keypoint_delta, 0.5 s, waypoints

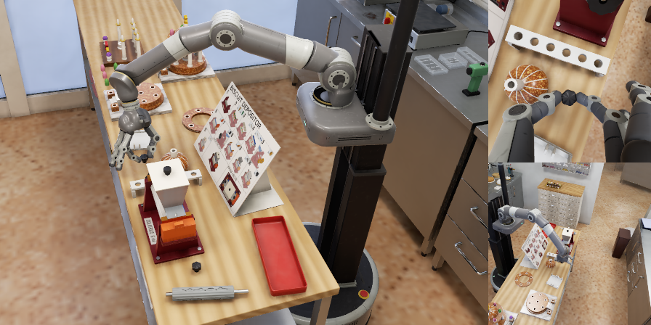R -294 1245 1525, 21 93 -31, -82 -1 -58, 23, tips 0 -26 175, 30 106 170, 0 21 177, -30 107 171. Base. Camera 1333, 3 64 77, 100 -5 0

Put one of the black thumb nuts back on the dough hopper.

R536432415493499496519499511t500511496i500490505m500482493r500502499 B500500500
